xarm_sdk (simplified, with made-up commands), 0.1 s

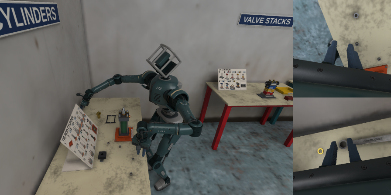R 678 -445 57, 49 -19 -85, -37 -93 0, 25. L 429 381 153, -1 0 -100, 61 -79 0, 25. Base. Camera 786 1029 967, -44 -76 -48, -88 47 5
right.set_servo_cartesian([677.8, -445.1, 56.6, -179.9, -31.4, -21.6])
right.set_gripper_position(192)
left.set_servo_cartesian([429.1, 381.3, 152.9, -179.8, 0.4, 37.7])
left.set_gripper_position(194)
base.move(0.0, 0.0, 0.0)

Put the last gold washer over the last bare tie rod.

right.set_servo_cartesian([677.8, -445.1, 57.0, -179.8, -31.5, -21.6])
left.set_servo_cartesian([429.2, 381.2, 152.9, -179.8, 0.4, 37.7])
base.move(2.3, 5.8, -0.1)
